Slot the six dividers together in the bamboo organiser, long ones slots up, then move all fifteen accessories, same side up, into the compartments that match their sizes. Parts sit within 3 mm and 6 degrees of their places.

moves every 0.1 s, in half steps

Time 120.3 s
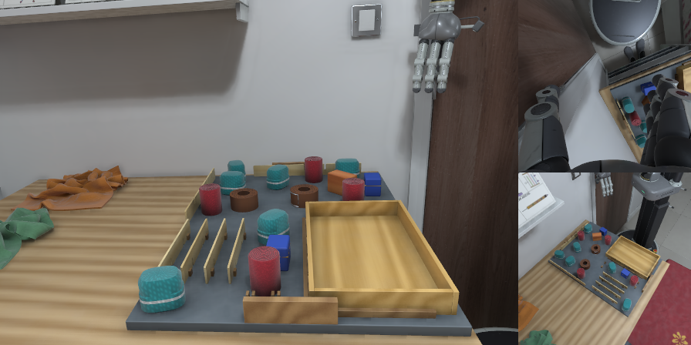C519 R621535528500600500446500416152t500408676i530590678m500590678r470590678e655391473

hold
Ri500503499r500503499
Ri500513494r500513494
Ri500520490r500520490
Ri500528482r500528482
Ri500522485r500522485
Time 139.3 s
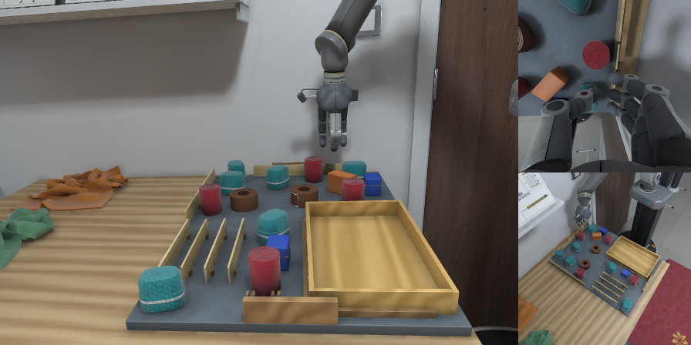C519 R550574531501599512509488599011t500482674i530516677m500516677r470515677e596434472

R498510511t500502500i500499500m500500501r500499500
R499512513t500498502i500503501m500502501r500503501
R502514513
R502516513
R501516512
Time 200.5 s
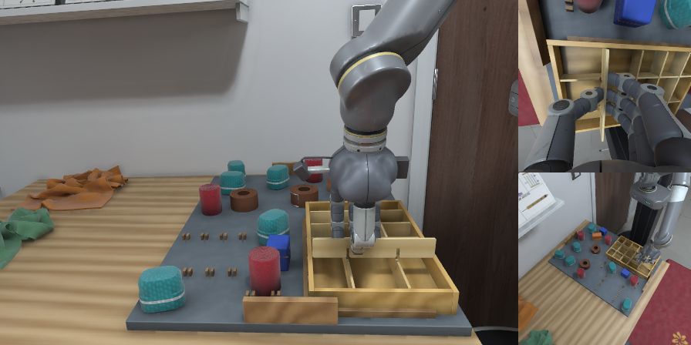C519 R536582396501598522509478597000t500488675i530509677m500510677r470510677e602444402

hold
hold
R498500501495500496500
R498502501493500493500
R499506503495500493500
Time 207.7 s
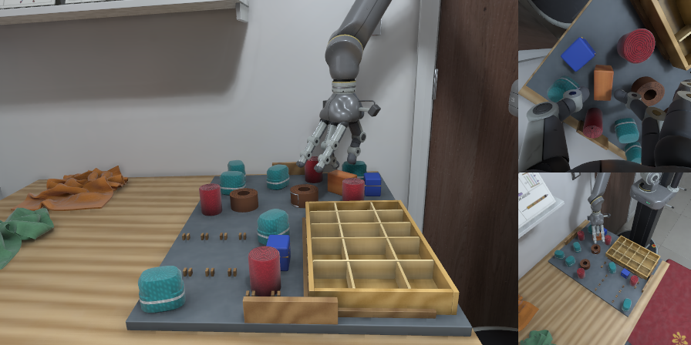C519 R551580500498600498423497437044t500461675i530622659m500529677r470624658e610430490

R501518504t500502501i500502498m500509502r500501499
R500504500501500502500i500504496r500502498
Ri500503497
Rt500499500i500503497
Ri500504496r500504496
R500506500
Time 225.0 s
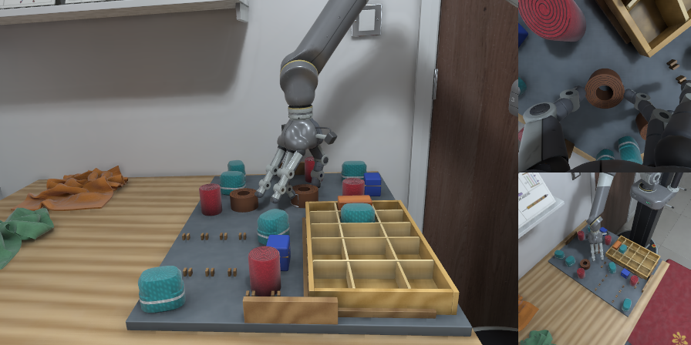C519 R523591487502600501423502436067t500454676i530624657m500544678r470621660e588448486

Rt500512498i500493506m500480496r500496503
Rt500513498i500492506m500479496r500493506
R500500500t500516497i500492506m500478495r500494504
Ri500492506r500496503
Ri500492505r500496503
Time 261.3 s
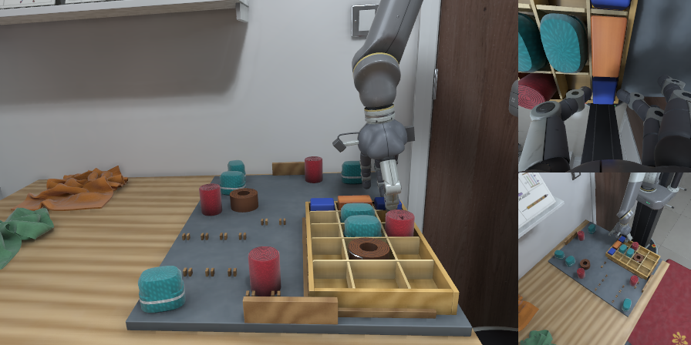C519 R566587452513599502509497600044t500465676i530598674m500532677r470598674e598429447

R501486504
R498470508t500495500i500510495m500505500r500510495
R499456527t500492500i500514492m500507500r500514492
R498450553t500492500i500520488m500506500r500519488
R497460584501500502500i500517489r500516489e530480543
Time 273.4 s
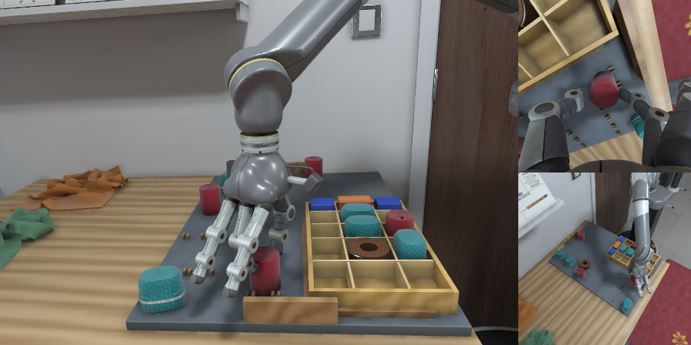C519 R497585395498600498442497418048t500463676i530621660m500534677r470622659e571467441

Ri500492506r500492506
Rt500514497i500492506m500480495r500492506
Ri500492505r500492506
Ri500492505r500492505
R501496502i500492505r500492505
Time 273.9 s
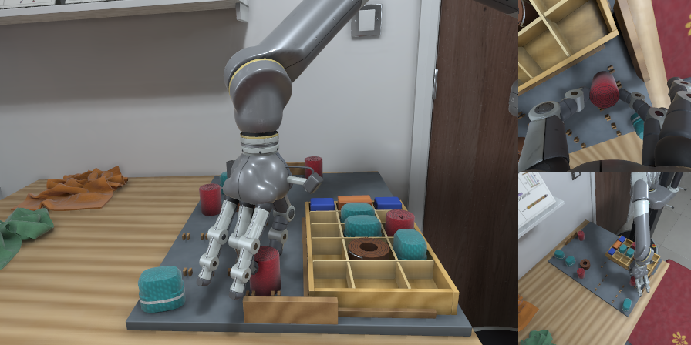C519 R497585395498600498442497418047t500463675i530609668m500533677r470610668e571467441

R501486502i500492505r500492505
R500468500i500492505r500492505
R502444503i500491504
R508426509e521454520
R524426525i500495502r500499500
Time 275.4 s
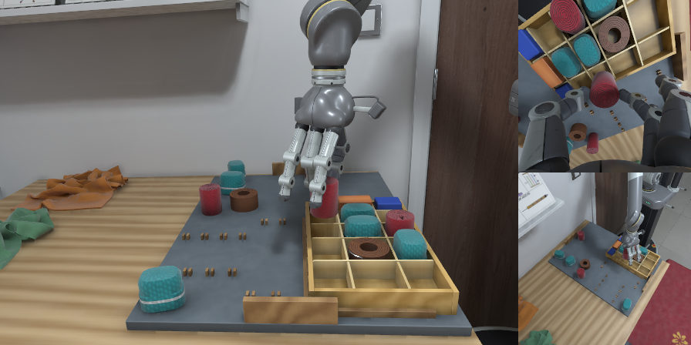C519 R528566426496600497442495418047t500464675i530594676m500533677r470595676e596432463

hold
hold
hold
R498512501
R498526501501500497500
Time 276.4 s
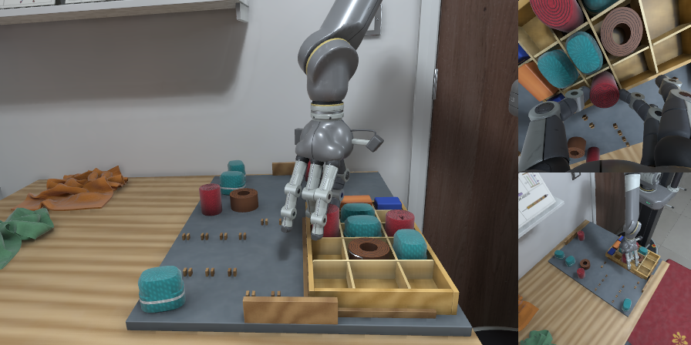C519 R528580426498600498442497418047t500464675i530594676m500533677r470595676e588440462

R501518502t500510498m500485497r500499500
R500508500t500503499m500495499r500499500
Rt500499500m500501500r500501500
R500500500t500498500m500502500r500501500
Rt500497500m500503500
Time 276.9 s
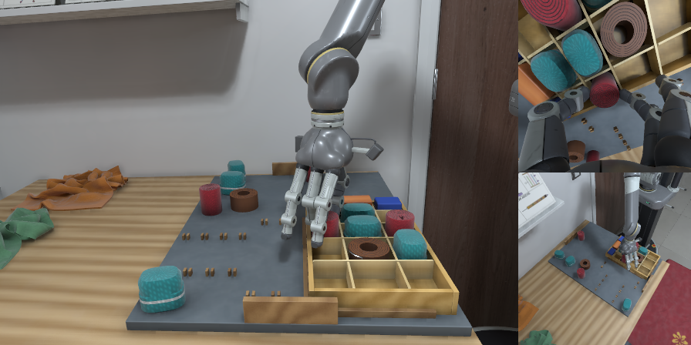C519 R528584426497600498442497418051t500462675i530594676m500536678r470596676e586442462

Rt500496500m500503500
hold
Rt500498500i500504498m500502500r500503498
Ri500515492r500515491
Rt500499500i500517491m500501500r500521487
Ri500520487m500501500r500522486
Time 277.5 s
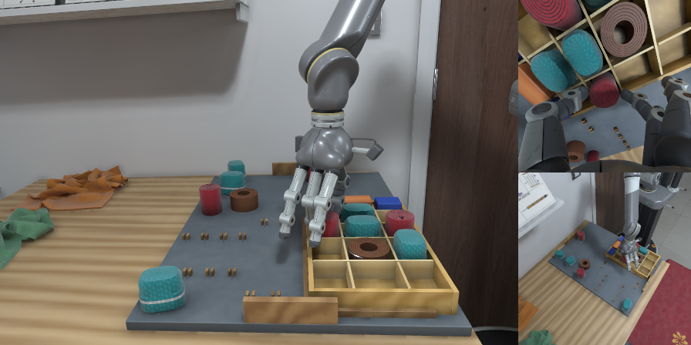C519 R528584426497600498442497418057t500459675i530606670m500539678r470607670e586442462

Ri500517488m500501500r500515489
Rr500509493
R500498500i500507494
R498484501i500503497r500505496
R493470507500502500500t500497500i500502498m500503500r500503497
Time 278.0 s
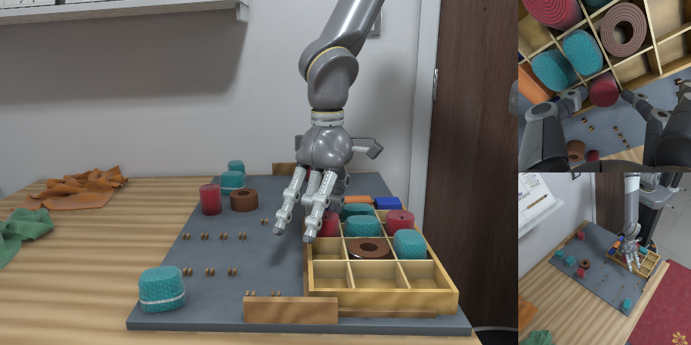C519 R528583426497600498442497418058t500458675i530623658m500539678r470623659e587441462

R476462521501508502500e512490518
R454460539501516502500m500502500r500502498e506498520
R431472555501528502500r500504497e494510516
R416488568502536503500
R410500574502542503500r500502498
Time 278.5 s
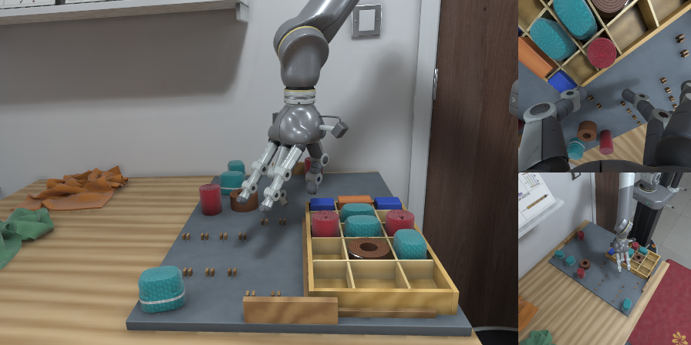C519 R513574438495600500427497432063t500456675i530624657m500542678r470624658e587442466

R409502572502546506500
R411502571502548506500
R412502573503548508500
R410504574501548509500
R412504573501548509500
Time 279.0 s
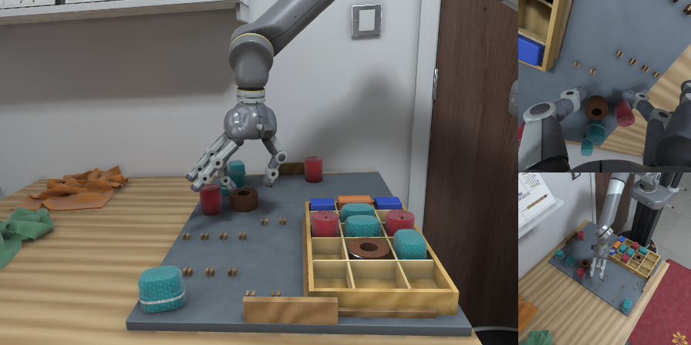C519 R488575459492600504404493472063t500456675i530624657m500542678r470625657e578455468

R412502573501544509500
R414502569501538509500
R424506562500530507500
R439508549500522507500
R460512530501512504500
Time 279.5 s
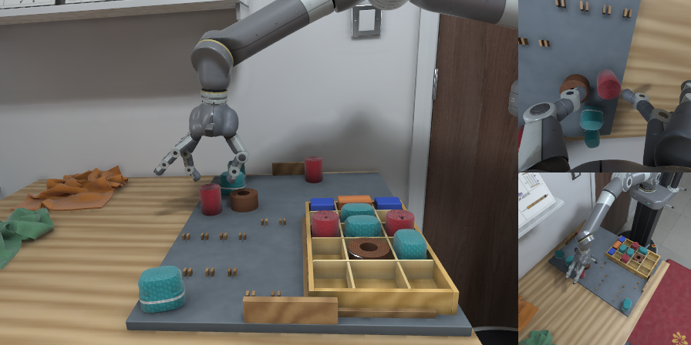C519 R468576476489599507401488504063t500456675i530624657m500542678r470625657e568477468

R480514514502504503500
R493512505502502503500
R498504501
hold
hold
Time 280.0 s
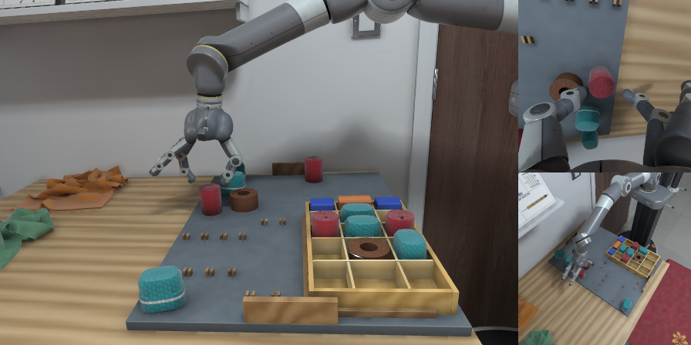C519 R464579480487599509401486509063t500456675i530624657m500542678r470625657e567482468

R500508500
R501516502497498499500
R501524502
R501526502
R502520499
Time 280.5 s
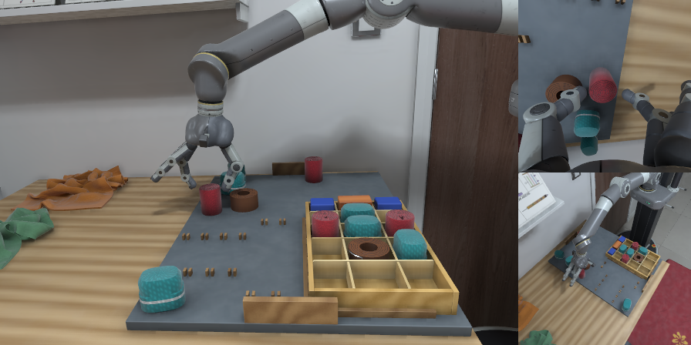C519 R464583480487599507401487508063t500456675i530624657m500542678r470625657e567485468

R500512500t500504500m500496500
R498506501t500512500m500488500
hold
Rt500501500m500499500
Rt500501499i500498502m500495498r500498502
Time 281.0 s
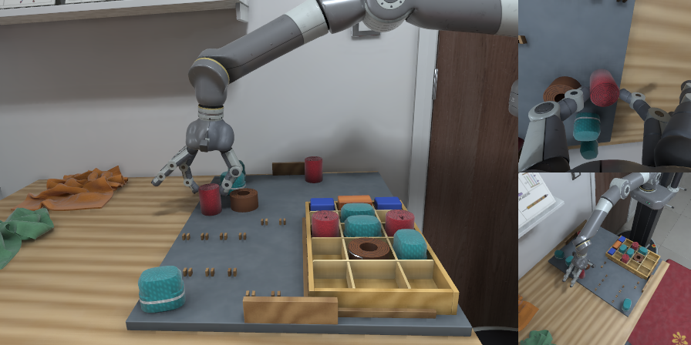C519 R464585480487599507401487508049t500463676i530624657m500535678r470625657e566486468

Rt500506498i500495504m500486496r500493506
Rt500512497i500493506m500480494
Ri500492506m500483495r500492506
Rt500515497i500492506m500481495r500492506
Ri500492506m500482496r500492506
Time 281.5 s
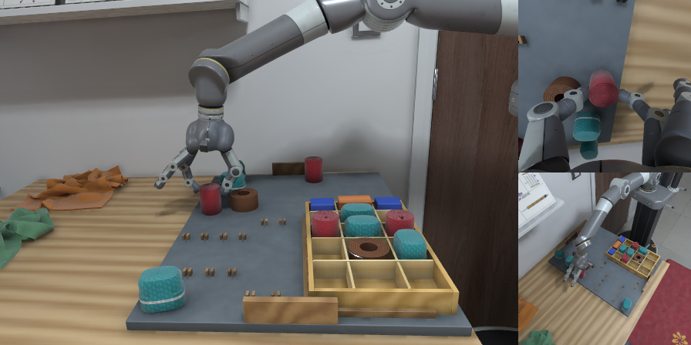C519 R464585480487599507401487508047t500462675i530616664m500532677r470615664e566486468

Ri500492505r500492505
R500496500i500492505m500481495r500492505
R500482500t500513497i500492505r500492505
R502464499i500492505r500492505
R509438496500502500500i500492504r500492504
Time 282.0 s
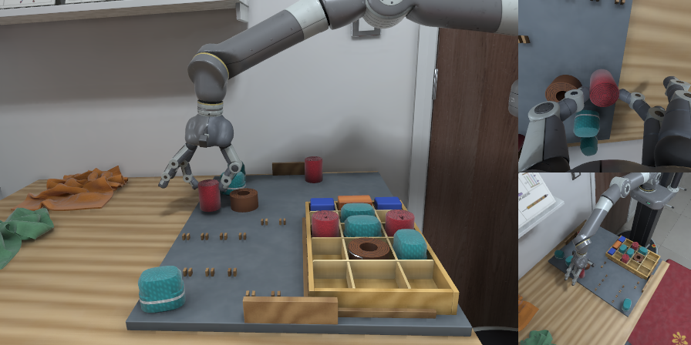C519 R464581480487599508401486508047t500463675i530604672m500534677r470604672e567483468

R520422494i500491504
R540428484502506499500e531410506
R562446477501510497500i500496502r500496502e539402504
R576464469499514498500
R589478463499518498500
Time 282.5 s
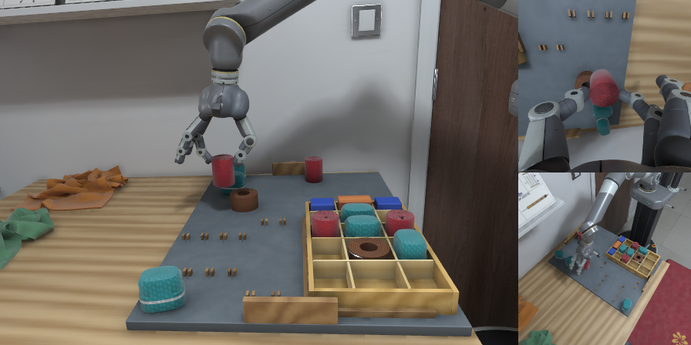C519 R474565476487599509402486514047t500463675i530595675m500534677r470597676e576458468

R601490460499522498500
R609494457501524497500
R615498455501528497500
R616500454499530498500
R618500453499530498500
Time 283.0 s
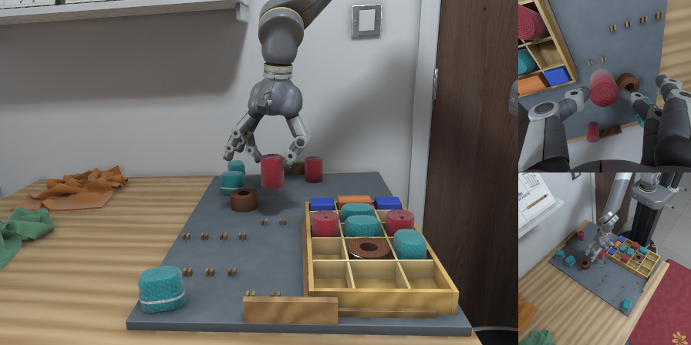C519 R507563462490599511409486539047t500463675i530595676m500534677r470595677e592435460

R616500454499530496500
R615500452499530496500
R615502452501530497500
R616500454501528497500
R616500454499526498500
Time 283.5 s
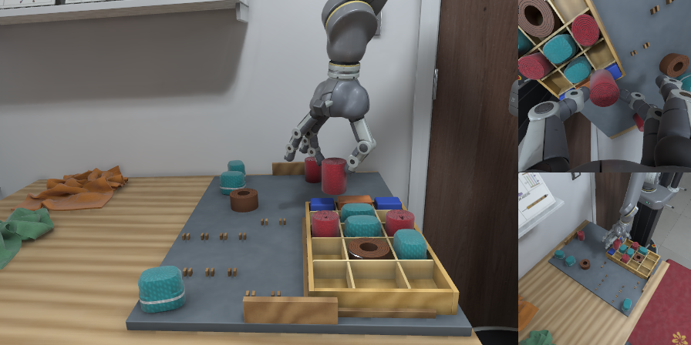C519 R540564449494599513424487563047t500463675i530595676m500534677r470595677e609421449

R609500457499524498500
R593500462501518497500
R573502469501512497500
R548502479499508498500
R528500488
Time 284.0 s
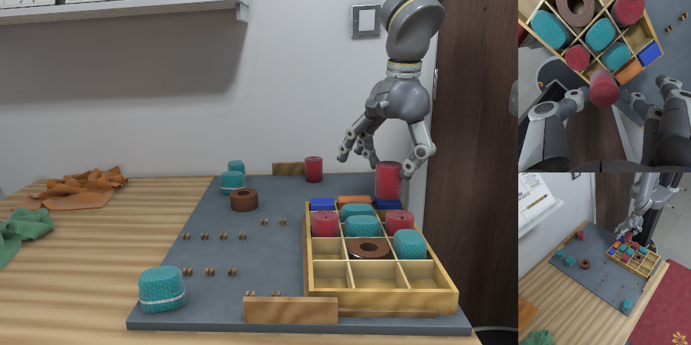C519 R563564439496599514435487575047t500463675i530595676m500534677r470594677e622415444

R512500496
R502500499501500497500
hold
hold
R500512500
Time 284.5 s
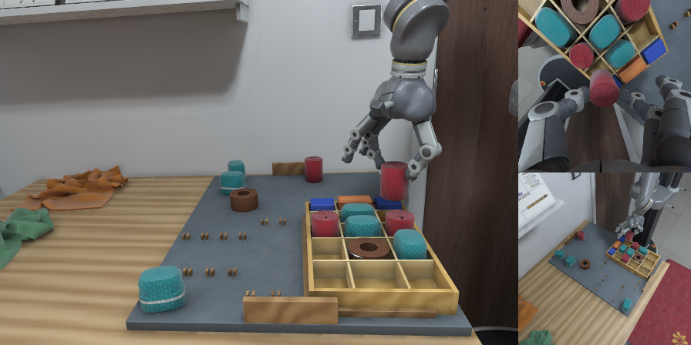C519 R565564438497599514435487575047t500463675i530595676m500534677r470594677e622415444

R502530499e472512502
R502552499499500498500e456522496
R500566500e447530486
R500564500
R500554500
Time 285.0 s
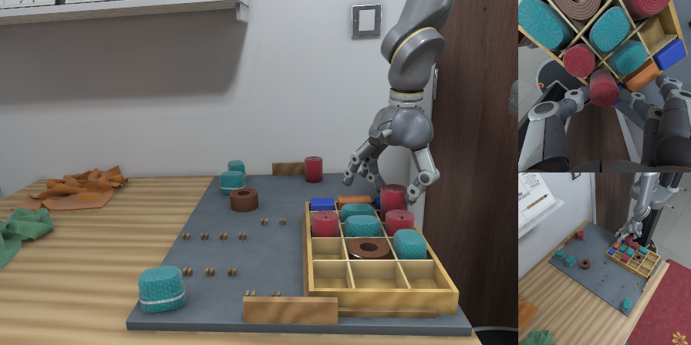C519 R565578438498599514435489575047t500463675i530595676m500534677r470594677e609422441

R501538502
R503522501t500510498m500485497
R502508499t500503499m500495499
R500502500t500499500m500501500
Rt500498500m500502500
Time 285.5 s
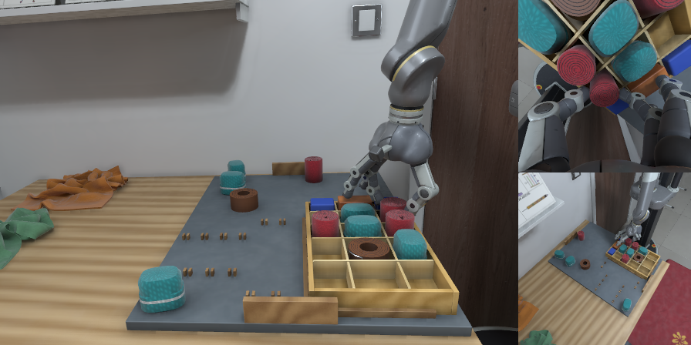C519 R565584438498599513435488575049t500463675i530595676m500534678r470594677e605425439

Rt500497500m500503500
Rt500497500m500503500
Rt500497500
Ri500504498m500502500r500504498
Ri500515492r500517491
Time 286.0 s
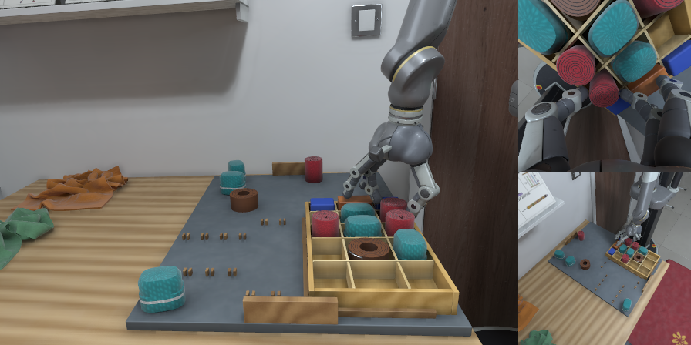C519 R565584438498599513435488575057t500459675i530596675m500538678r470596676e605425439

Ri500517491r500520488
Ri500521487m500501500r500520487
Ri500516489r500513490
Ri500512491r500511492
R500498500
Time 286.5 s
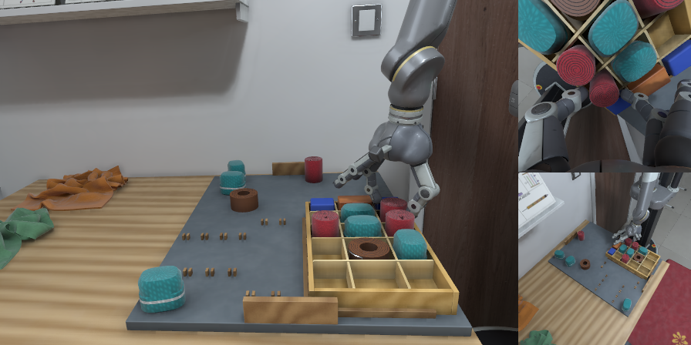C519 R565584438498599513435488575058t500458675i530623659m500539678r470621660e605425439

R500484500i500503497r500504496
R499470503t500497500m500503500r500502498
R496462515i500501499
R489460534498498501500
R477472565498496501500t500499501
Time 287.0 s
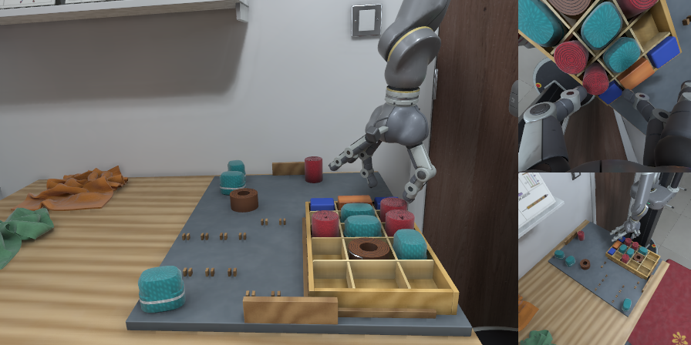C519 R563575444497599513434488575062t500456675i530625657m500542678r470625657e611420444

R468488595497494499500
R461498609497492499500
R460502615497490499500
R461502617497490502500
R461502617497490502500
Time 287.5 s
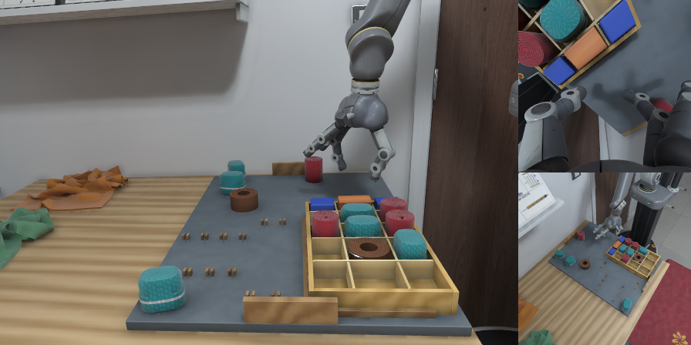C519 R553575475496599509428490569063t500456676i530625657m500542678r470625657e609422462

R461502617498490501500
R461502617498490501500e494524582
R460502615497490502500e496528583
R461502617497490502500e497532577
R461502612497490502500
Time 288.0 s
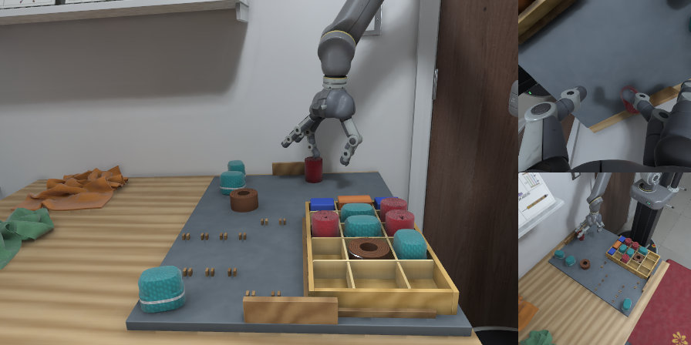C519 R543576504494600506422492562063t500456676i530625657m500542678r470625657e607430485

R463502608498492501500
R468504595499494503500
R475506576499496503500
R484510547
R491512523
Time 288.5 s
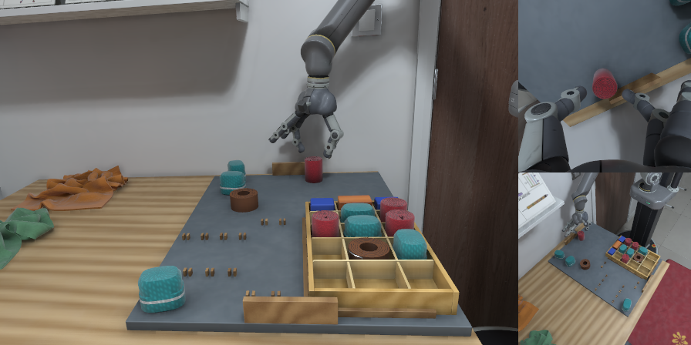C519 R536577527493600503419493558063t500456676i530625657m500542678r470625657e606439499

R497510509
hold
hold
hold
R501506497
